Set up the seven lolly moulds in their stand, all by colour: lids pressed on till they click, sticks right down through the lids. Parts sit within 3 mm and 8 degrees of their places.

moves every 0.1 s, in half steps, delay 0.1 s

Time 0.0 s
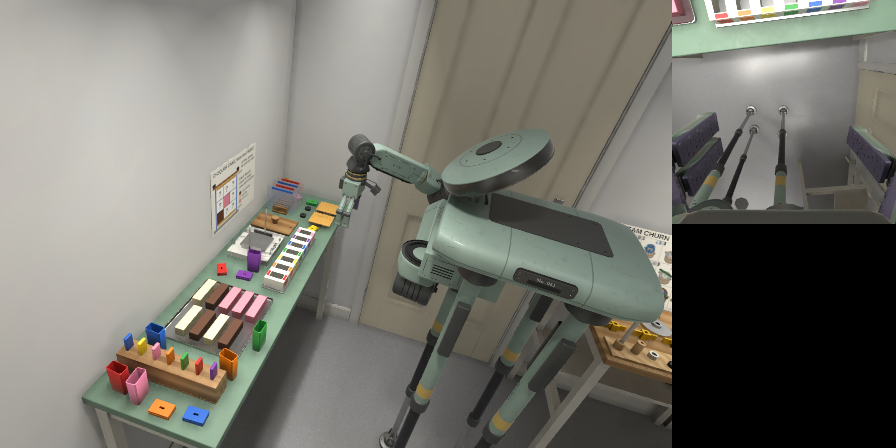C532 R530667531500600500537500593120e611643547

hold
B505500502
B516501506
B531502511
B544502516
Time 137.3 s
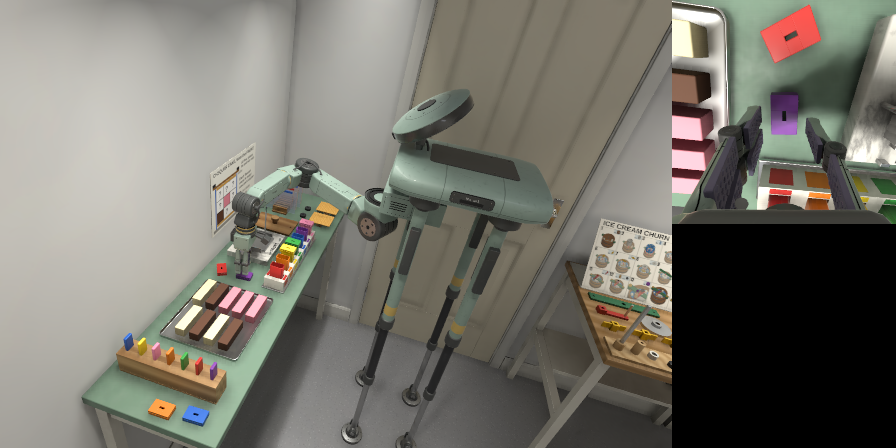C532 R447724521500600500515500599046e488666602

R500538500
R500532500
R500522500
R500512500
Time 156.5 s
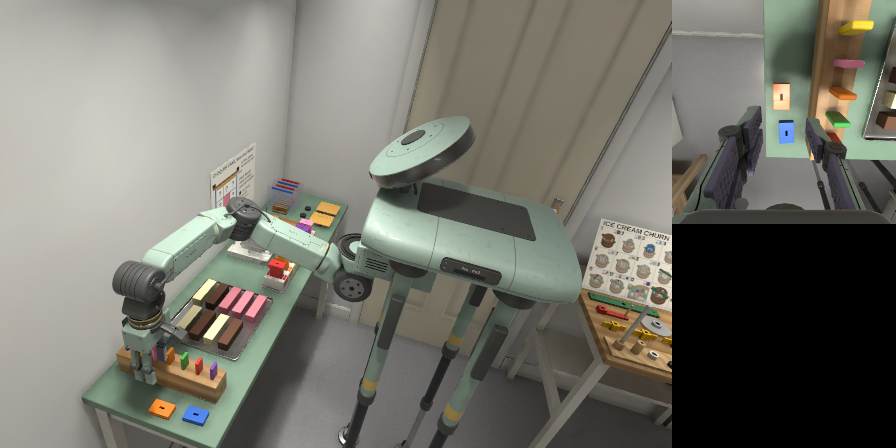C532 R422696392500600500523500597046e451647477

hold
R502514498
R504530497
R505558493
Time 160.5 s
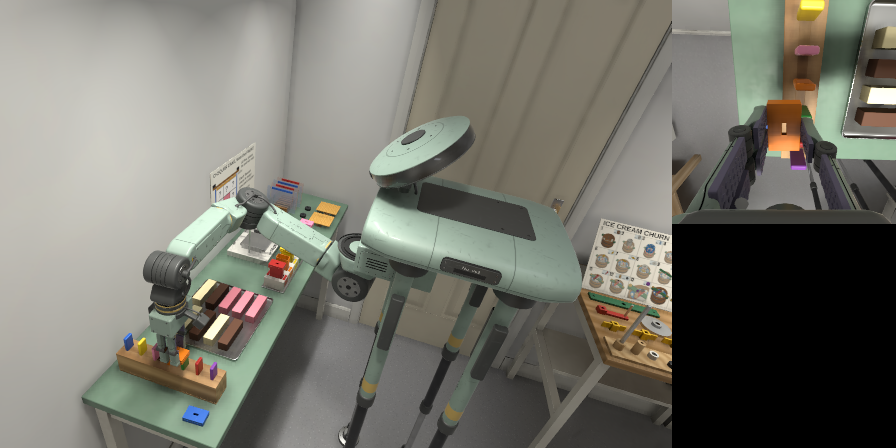C532 R430698408499600500523500597032e454648492

R541504604
R541506606
R541506604502502498500
R539506605
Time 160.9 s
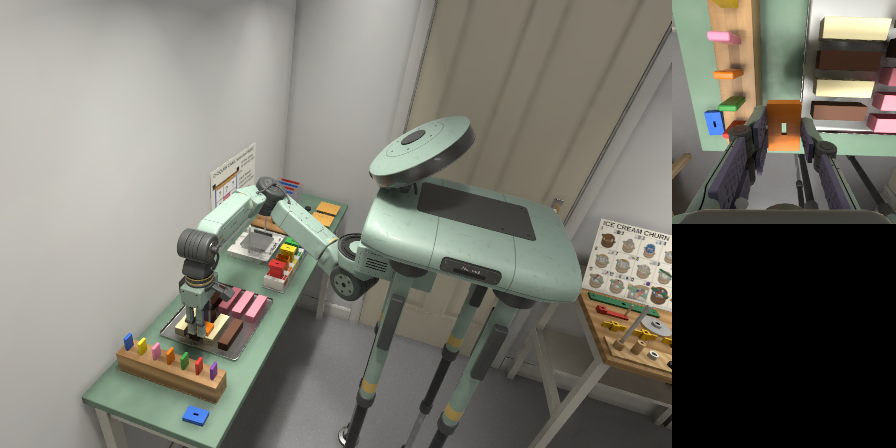C532 R439698430499600500524500597032e464648514

R539508605
R541508606
R541506602
R541504602e591522575
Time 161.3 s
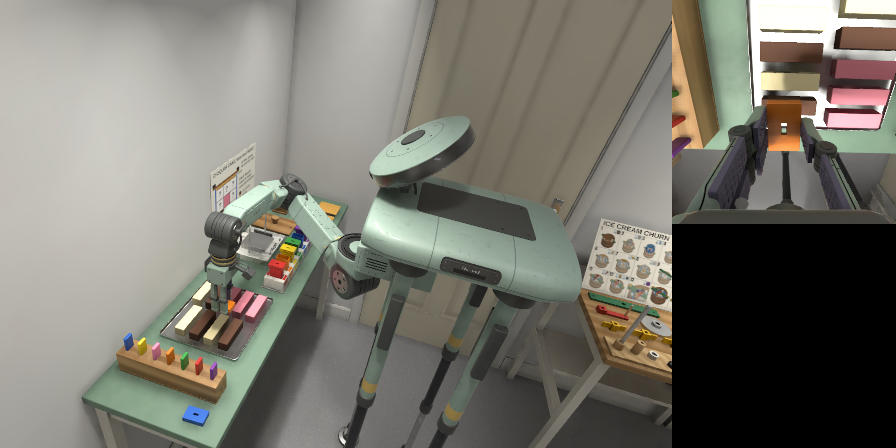C532 R447699453499600500524500597032e479652533

R541504606e602518569
R541506606e619500562
R541506602e619502550
R541506602502502498500e625502543
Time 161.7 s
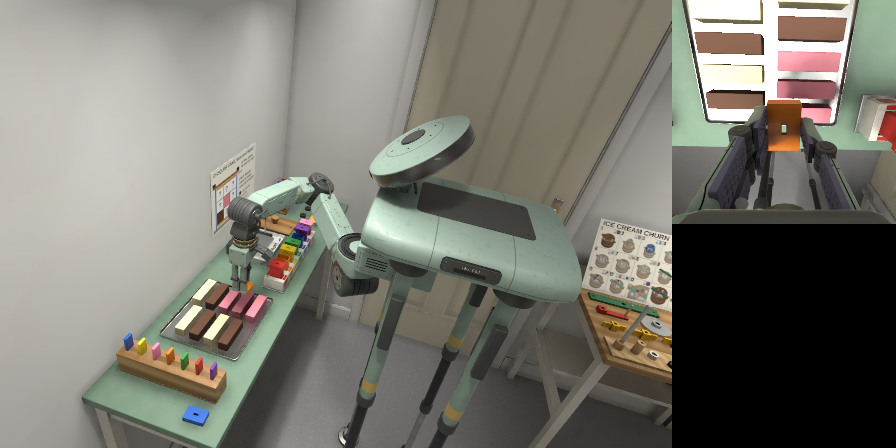C532 R456700475500600500524500597032e501655548

R541504602e627500530
R541504604e629494518
R539504605e625496508
R538504601e612508502
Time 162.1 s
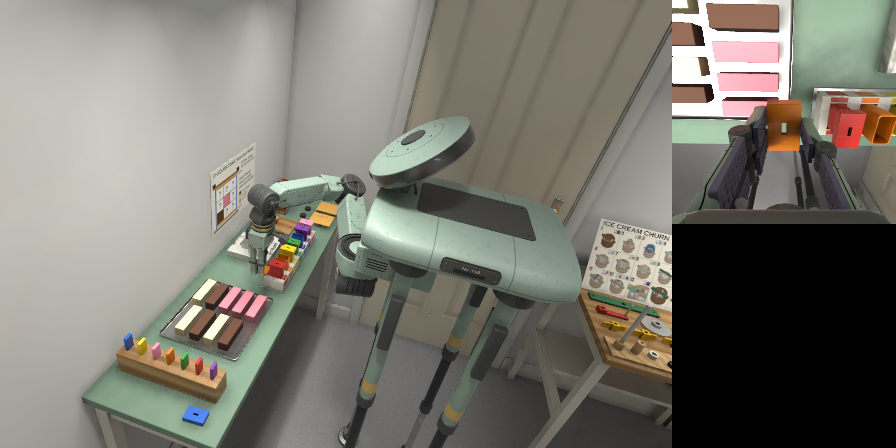C532 R465701498500600500525500597033e529656555

R538506601e610498491
R538510601e601502486
R535512593e581520490
R524514569500502500500
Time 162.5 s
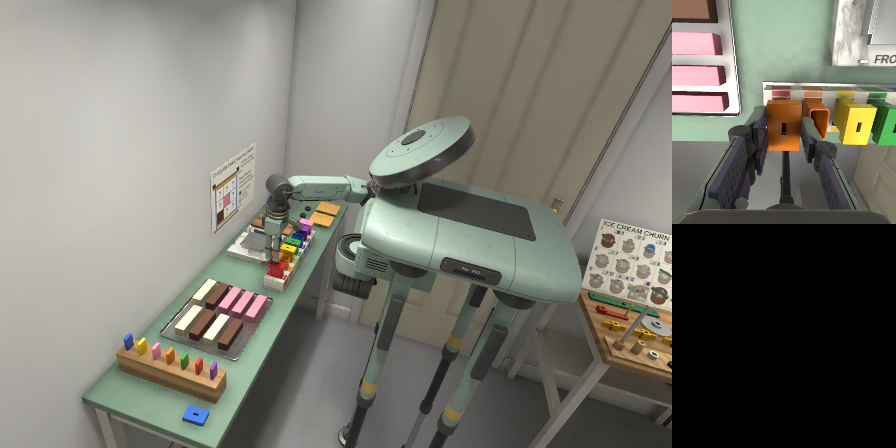C532 R474703520500600500525500597032e553657554

R516516542
R507510519
hold
R500500500
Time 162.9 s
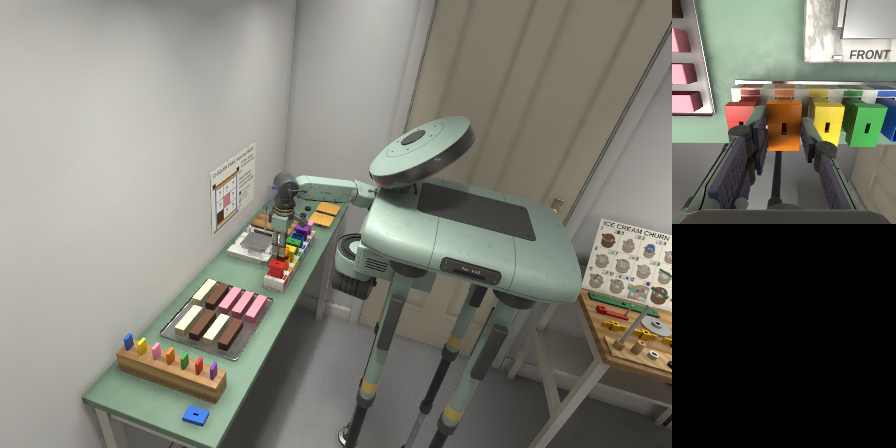C532 R477705528500600500526500597032e561661553

hold
R500502500
R506508499
R513514496
R511518496
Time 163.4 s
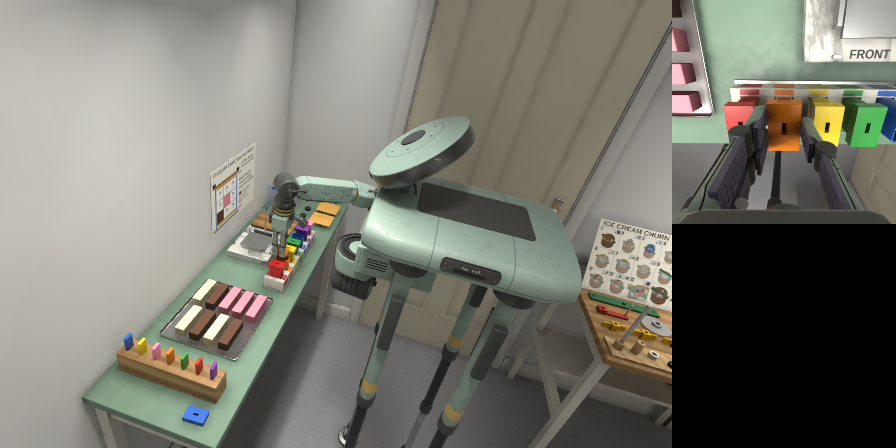C532 R477706528500600500526500597033e562662553

R508522497
R504524499
R502526500
R500534500
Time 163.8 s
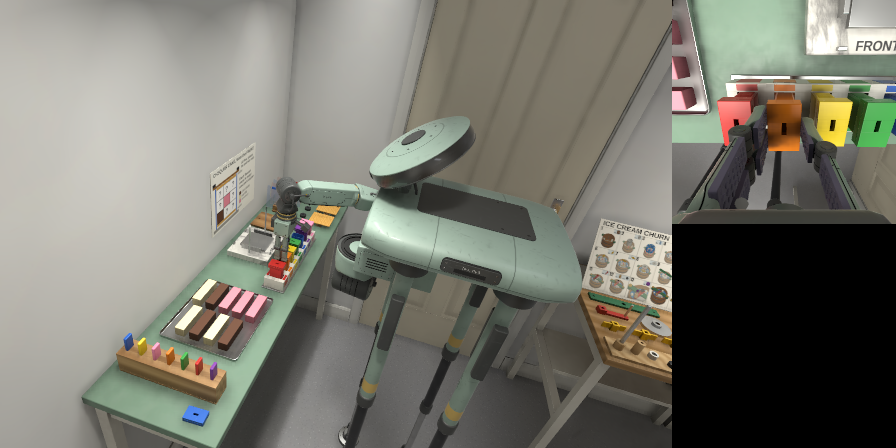C532 R479709527501600500526500597033e564664553

R498532500
R502528500
hold
hold
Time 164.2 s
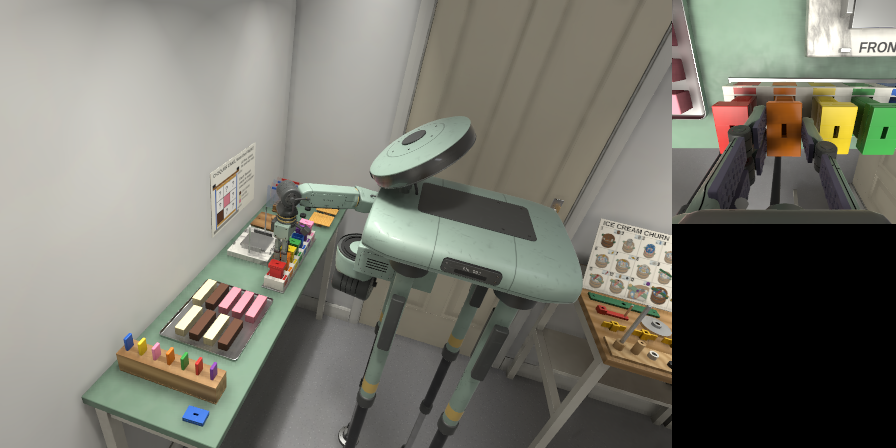C532 R479712527499600501526500597033e564666553

R502508500
R502496500
R502484500
R500476500500500502500
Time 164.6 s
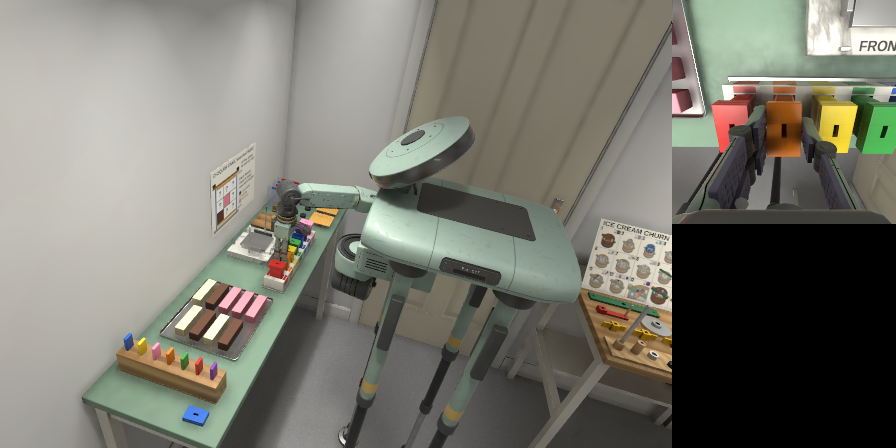C532 R479711527500600500526500597032e564665553

R498482500503500508500
R498492502505500515500
R496498501506500521500
R498500500506500523500
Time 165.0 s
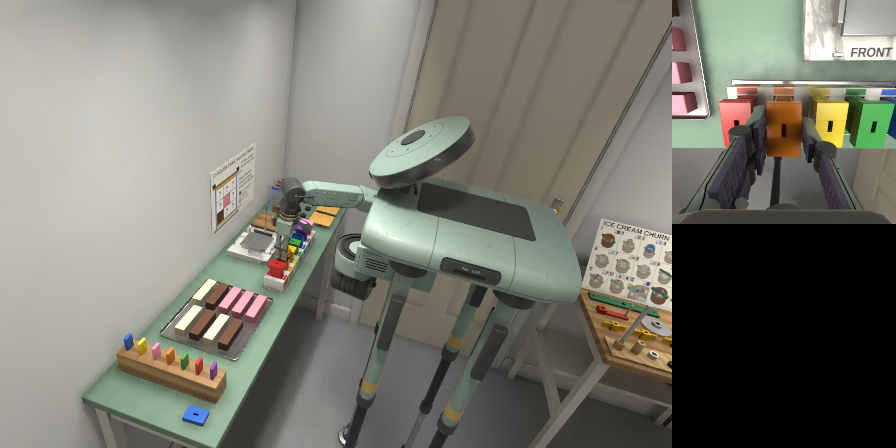C532 R479708527492600503526499597032e567665552

R498500500503500520500
R498500500502500514500
hold
hold
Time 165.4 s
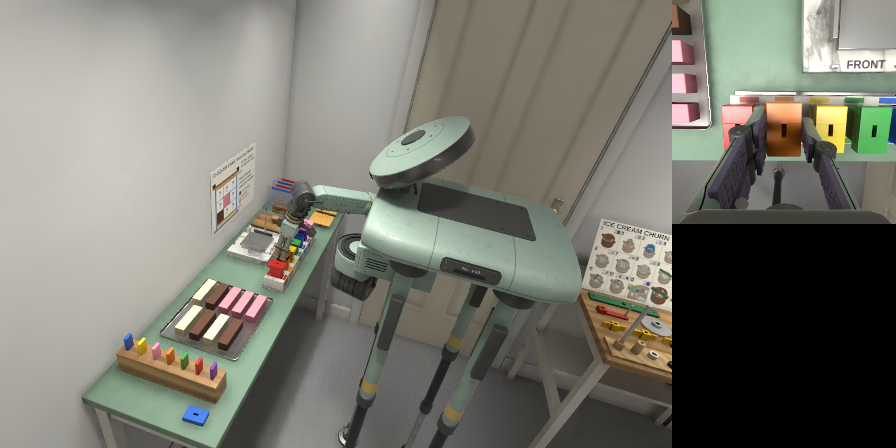C532 R478708527480598506526500597032e574671550

R506502499
R514504498
R512506498
R504510499
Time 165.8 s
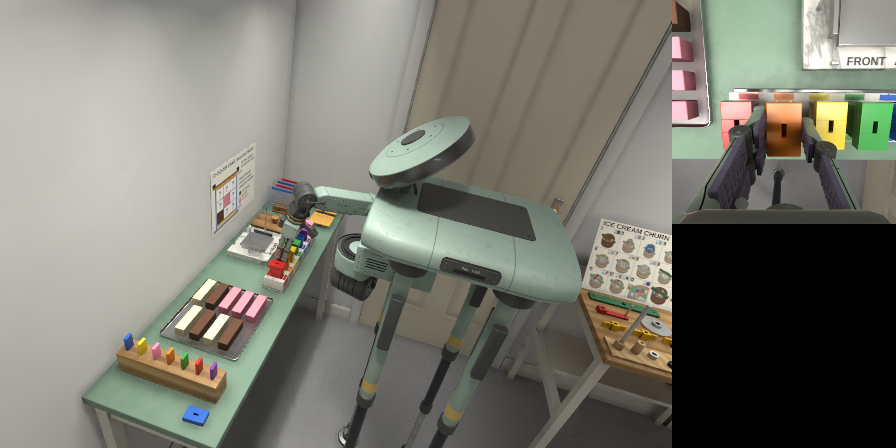C532 R480709527479598506526500597032e576672549

R498516500
R498518500
R500520500e504502497
R500522500
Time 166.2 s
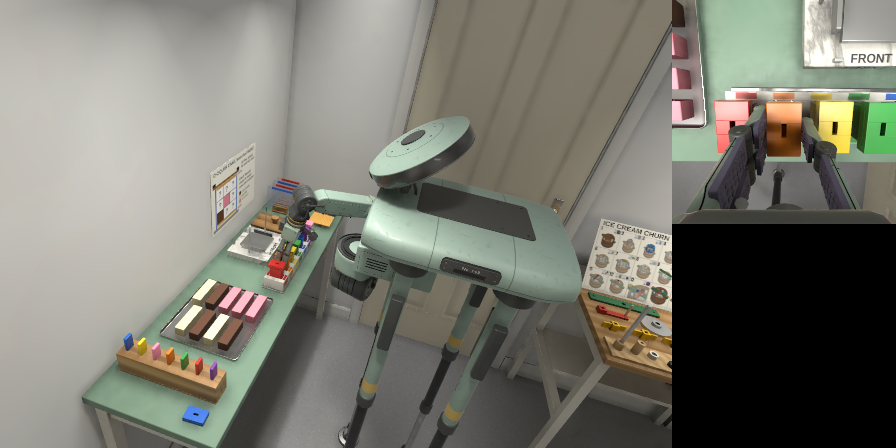C532 R480712527480598506526500597032e576673549

R500522500
R500528500
hold
hold
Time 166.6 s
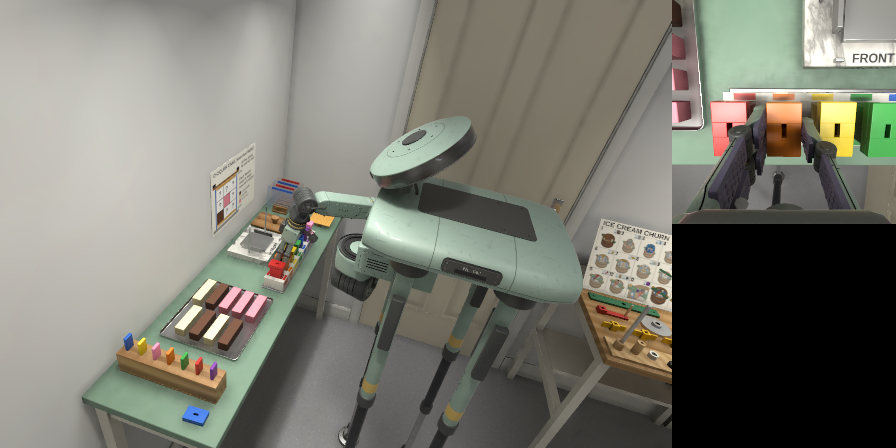C532 R480713527478597506526500597032e577674548

hold
R500514500
R500504500499500496510
R500502500499500496506
hold
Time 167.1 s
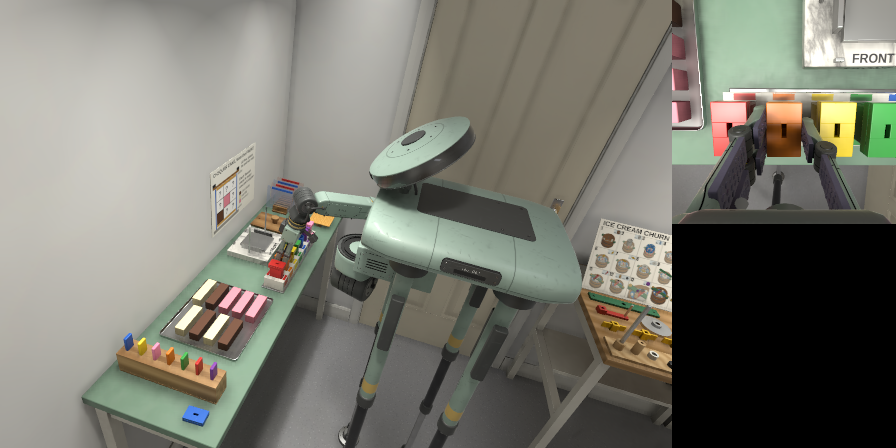C532 R480713527479598506526500597034e577674548

hold
R500496500
R500482500
R500464498
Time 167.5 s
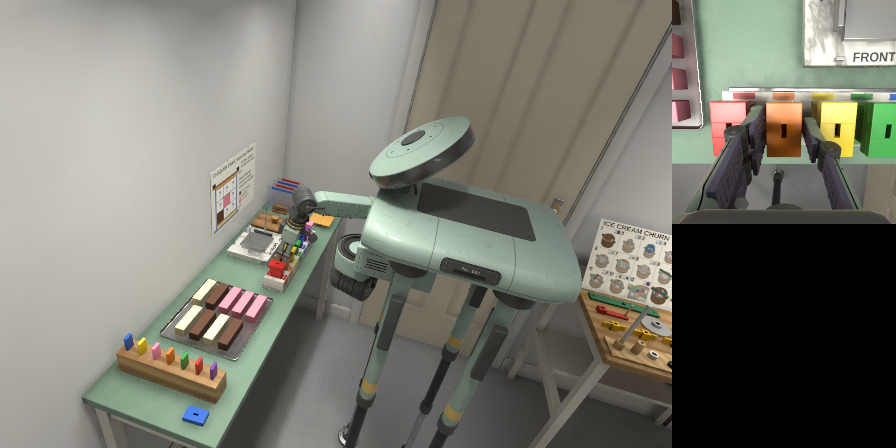C532 R480713527480598506526499597038e577673549

R500450498
R499444492500500500509
R492454465500498498500
R482472434499498496500
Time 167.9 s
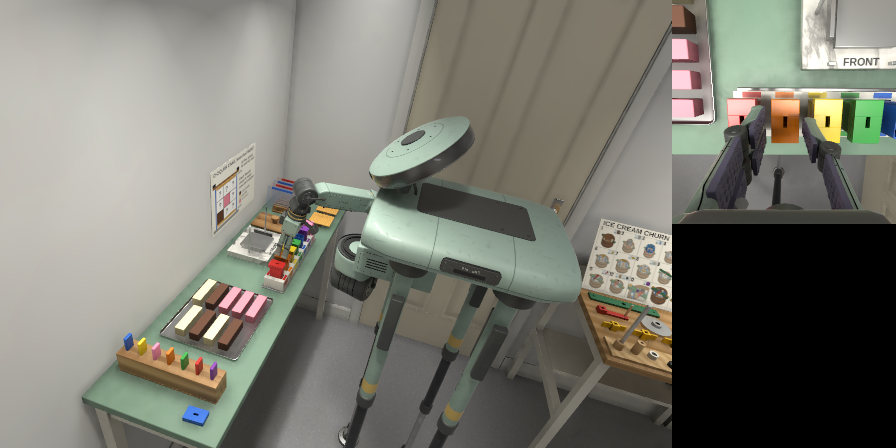C532 R480702525480598506526499597040e573665549

R476486409497498496500
R474494399497500496500e421442514
R475498393497500496500e410434508
R475502391497498496500e398432500
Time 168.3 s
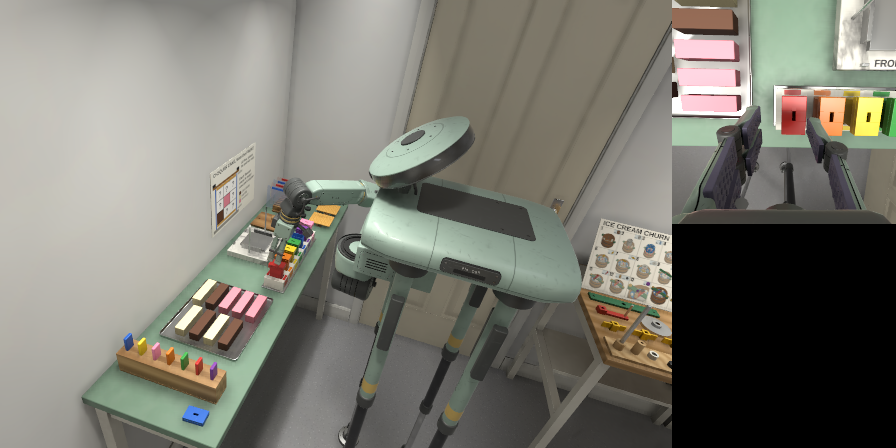C532 R475699509483598505525499597047e561656552

R473504391497498494500e388440498
R473504391e362470498
R473502393497498496500e343500495
R473504391497498496500e332510481
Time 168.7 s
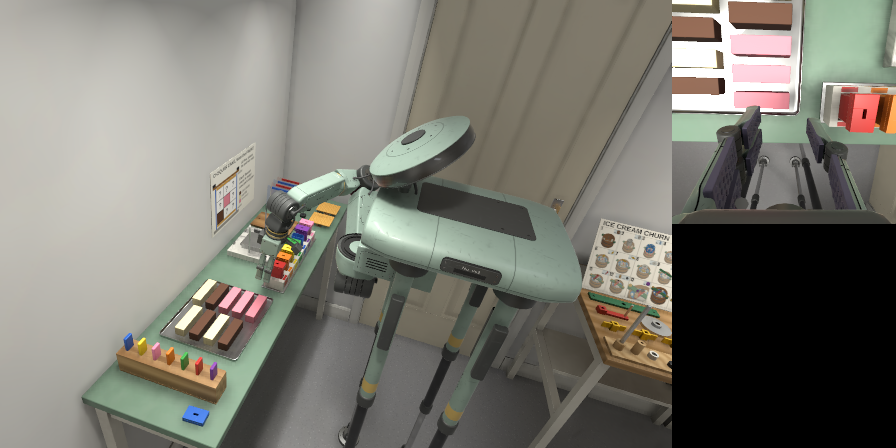C532 R469699485486599505524499597047e536644552

R473504391497498496500e341504463
R473502391497498496500e349506448
R473502393497498496500e363500435
R473502393497498496500e371508425
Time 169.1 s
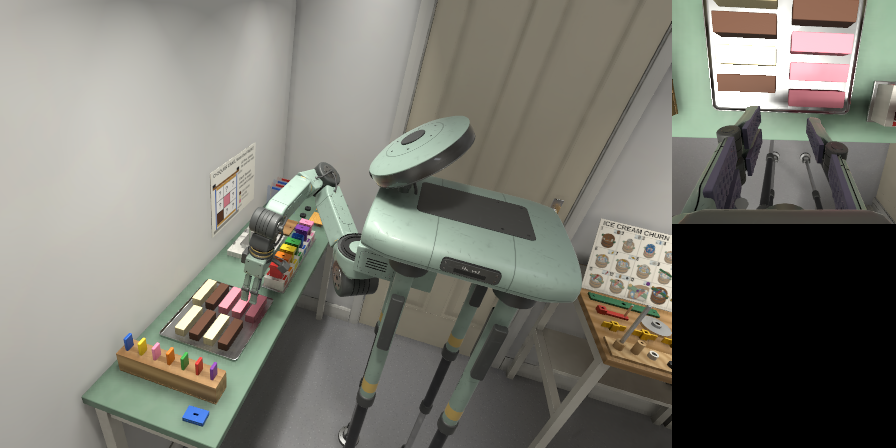C532 R464699461489599504523499597047e500644544

R473502393497498496500e388502418
R473504393497498496500e397510411
R475502393497498496500e404518405
R475502391497498496500e419508401
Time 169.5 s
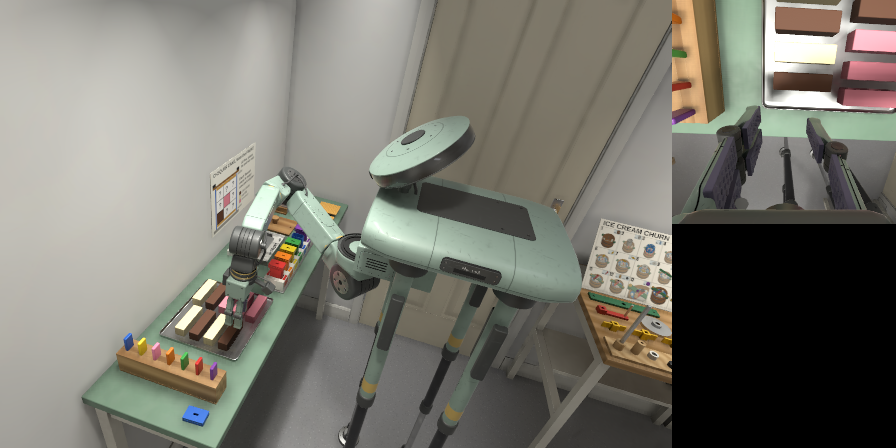C532 R458700438493600503522499598047e475645526

R473502395497498496500
R473502393
R473504391497498496500
R471506391497498496500
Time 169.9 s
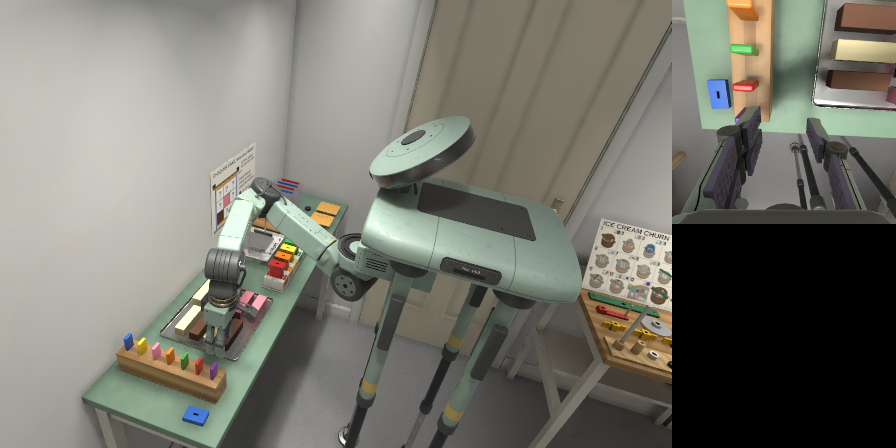C532 R452701414496600502521499598047e459645503

R471510395497498496500
R475516405
R483528436496500499500
R490544467
